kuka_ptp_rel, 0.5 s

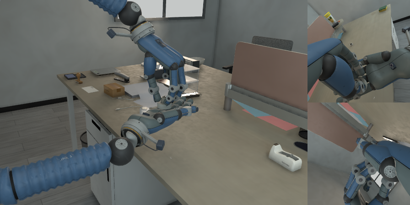R joints 56 -12 134 45 150 34 -112, 834 339 352, 17 53 83, 26 79 -55, 45, tips 92 165 119, 46 229 155, 8 245 162, -31 232 154. L joints 143 -7 -22 91 -114 34 108, 797 346 283, 2 2 -100, -97 23 -2, 19, tips 27 -52 198, 41 -97 199, 11 -98 199, -18 -67 95. Torso joints 179. Camera 968 -557 625, -21 91 -37, 97 23 2

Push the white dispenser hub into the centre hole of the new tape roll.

R: PTP_REL {A1 -0.04, A2 0.05, A3 -0.03, A4 0.15, A5 -0.01, A6 -0.06, A7 0.03}
R: GRIP(45.3)
L: PTP_REL {A1 0.06, A2 -0.02, A3 0.02, A4 0.08, A5 0.02, A6 -0.03, A7 -0.03}
L: GRIP(21.0)
L: SET_thumb({thumb_x 0.1, thumb_y 1.4, thumb_z 0.1})
L: SET_index({index_x 0.0, index_y -0.8, index_z 1.0})
L: SET_ring({ring_x 0.1, ring_y 1.9, ring_z 8.6})
